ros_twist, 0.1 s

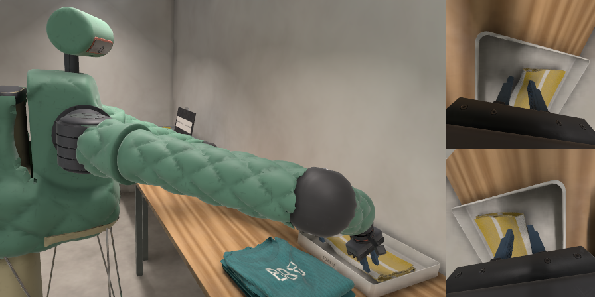R 896 -431 58, 45 0 -89, -89 1 -45, 30. L 897 -223 56, 45 0 -89, 89 0 45, 31. Base. Camera 29 -1081 644, 43 87 -23, 90 -43 5

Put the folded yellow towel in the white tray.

right_twist: {linear: {x: 0.000, y: 0.000, z: 0.000}, angular: {x: -0.01, y: -0.02, z: 0.00}}
right_gripper: {position: 0.030}
left_twist: {linear: {x: 0.000, y: 0.000, z: 0.008}, angular: {x: 0.00, y: 0.00, z: 0.00}}
left_gripper: {position: 0.031}
cmd_vel: {linear: {x: 0.000, y: 0.000}, angular: {z: 0.00}}
